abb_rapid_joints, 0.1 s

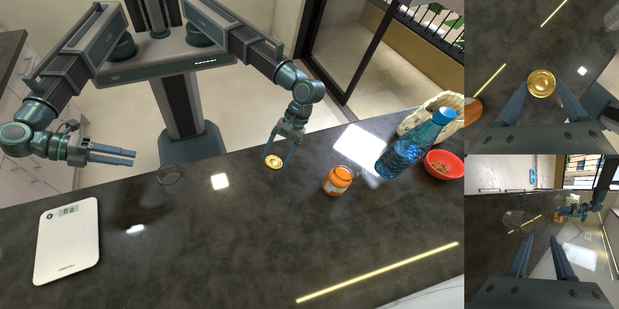R joints 20 68 68 61 -99 -5, 593 -151 191, 16 87 -48, 8 47 88, 36. L joints 18 70 108 25 -84 117, 656 263 90, 23 -37 -90, -70 -71 11, 59. Torso joints 665. Camera 997 30 704, -54 15 -83, 28 96 -1
T_ROB_R: MoveAbsJ [20.4,68.4,68.4,61.3,-98.7,-5.0], vmax, fine, tool0;
T_ROB_R: g_MoveTo 35.7;
T_ROB_L: MoveAbsJ [18.3,70.2,107.8,25.2,-83.8,117.0], vmax, fine, tool0;
T_ROB_L: g_MoveTo 59.4;
Set_torso [665.4];

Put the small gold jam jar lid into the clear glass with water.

T_ROB_R: MoveAbsJ [19.7,68.1,68.1,60.8,-98.1,-4.7], vmax, fine, tool0;
T_ROB_L: MoveAbsJ [15.9,67.4,104.3,29.7,-85.8,111.7], vmax, fine, tool0;
T_ROB_L: g_MoveTo 49.9;
